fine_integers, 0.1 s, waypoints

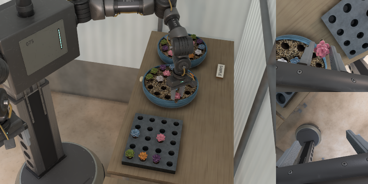R 481 -411 485, 0 0 -100, 0 -100 0, 110. L 537 399 160, 0 -1 -100, -37 -93 0, 36. Base. Camera 1128 -640 1289, -45 57 -69, 77 64 2
48146,-41068,48486,31413,-13,2,11000,53747,39866,16019,30816,-5882,70,3554,0,0,0

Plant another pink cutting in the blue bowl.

48193,-41147,48459,31412,-12,3,11000,52483,48129,16075,30815,-6195,-30,3322,78,0,-1
